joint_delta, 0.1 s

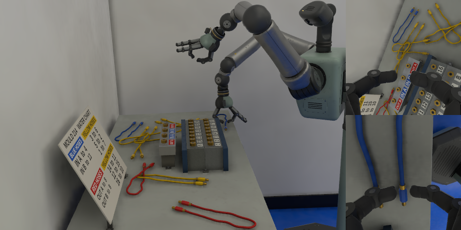R joints 115 10 -128 92 -53 29 -34, 533 -41 26, -10 6 -99, -90 -44 6, 17, tips 0 -18 129, 23 101 131, 0 16 130, -23 101 131. L joints 157 37 -119 115 -72 9 -154, 575 200 403, 70 5 -71, -52 -65 -56, 16, tips 0 18 129, 23 -102 130, 0 -16 131, -23 -102 130. Torso joints 620. Base. Camera -310 1854 726, 50 -81 -30, -86 -51 -5

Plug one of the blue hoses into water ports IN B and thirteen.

R482502498503509476508501t500500499i500502499m500500500r500502499 L500500500501500500500499t500500500i500498499m500500500r500498499 B500500500
